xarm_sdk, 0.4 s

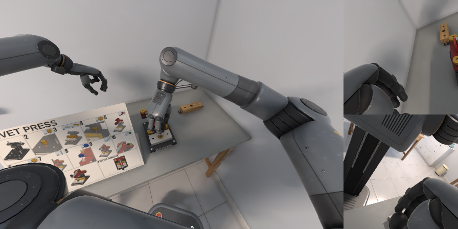R 390 124 982, 0 0 -100, -95 31 0, 32, tips 17 23 123, 26 71 125, 6 71 125, -13 40 66. L 482 452 1031, 0 0 -100, -94 33 0, 19, tips 17 -29 123, 25 -65 124, 6 -65 125, -13 -40 66. Base. Head 14 46. Camera 129 21 1334, 67 16 -72, 24 -97 0
right.set_servo_cartesian([390.2, 123.8, 981.8, 179.8, 0.2, -108.3])
right.set_gripper_position(280)
right.move_thumb(16.5, 22.7, 123.3)
right.move_index(25.7, 71.1, 124.8)
right.move_middle(5.6, 70.5, 124.6)
right.move_ring(-13.1, 40.2, 66.3)
left.set_servo_cartesian([482.3, 452.0, 1030.7, 180.0, 0.0, -109.5])
left.set_gripper_position(172)
left.move_thumb(16.7, -29.2, 123.0)
left.move_index(25.2, -65.3, 124.3)
left.move_middle(5.6, -65.1, 124.6)
left.move_ring(-13.1, -40.0, 66.4)
base.move(0.0, 0.0, 0.0)
head.move(13.8, 46.1)

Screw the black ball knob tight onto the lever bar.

right.set_servo_cartesian([389.7, 122.3, 981.5, 180.1, 0.3, -118.9])
right.set_gripper_position(85)
right.move_thumb(18.3, 44.2, 117.8)
right.move_index(24.5, 59.5, 121.8)
right.move_middle(5.6, 59.5, 121.1)
right.move_ring(-13.1, 40.2, 64.1)
left.set_servo_cartesian([481.9, 450.9, 1031.2, 180.0, 0.0, -109.5])
left.move_thumb(17.0, -29.7, 123.1)
left.move_index(25.1, -65.4, 124.3)
left.move_middle(5.6, -64.7, 124.7)
left.move_ring(-13.2, -40.3, 66.1)
